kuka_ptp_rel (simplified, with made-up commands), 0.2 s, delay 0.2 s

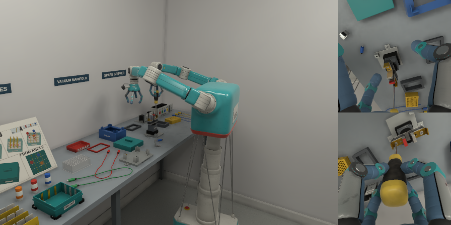R joints 103 28 -68 73 -77 102 -126, 469 -28 1149, -2 -1 -100, 97 26 -2, 26, tips 0 -19 122, 20 0 122, 0 20 122, -19 0 122. L joints 112 40 -98 65 -60 86 64, 554 156 1128, 0 1 -100, 94 35 0, 64, tips 0 39 123, 96 0 109, 0 -39 123, -96 0 109. Torso joints 478. Base. Camera -329 1670 1549, 36 -89 -27, -92 -39 4

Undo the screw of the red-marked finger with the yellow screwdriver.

R: PTP_REL {A1 1.77, A2 1.41, A3 -3.31, A4 0.98, A5 2.85, A6 -3.01, A7 25.14}
R: GRIP(11.4)
R: SET_middle({middle_x 0.0, middle_y 1.0, middle_z 1.0})
L: PTP_REL {A1 0.02, A2 0.04, A3 0.00, A4 0.12, A5 -0.01, A6 -0.03, A7 0.08}
L: GRIP(64.2)
